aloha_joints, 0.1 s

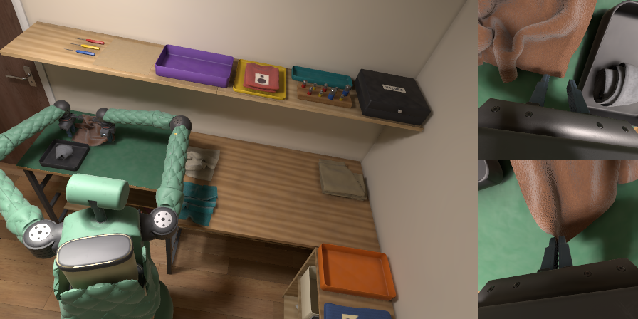R joints 107 19 -111 86 104 -75 -7, 855 29 55, 5 -2 -100, 94 -34 5, 4. L joints 94 40 -92 82 91 -88 -69, 928 256 64, 5 -2 -100, -93 36 -6, 34. Torso joints 477. Base. Camera -694 -215 1547, 63 -27 -73, -24 -96 15
[1.635, 0.700, -1.602, 1.427, 1.588, -1.528, -1.212, 0.31, 1.862, 0.327, -1.943, 1.505, 1.809, -1.312, -0.118, 0.04, 0.477, 0.000, 0.000, 0.000]

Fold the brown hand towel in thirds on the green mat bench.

[1.609, 0.702, -1.606, 1.431, 1.574, -1.506, -1.233, 0.31, 1.867, 0.325, -1.951, 1.504, 1.816, -1.306, -0.121, 0.01, 0.478, 0.000, 0.000, 0.000]
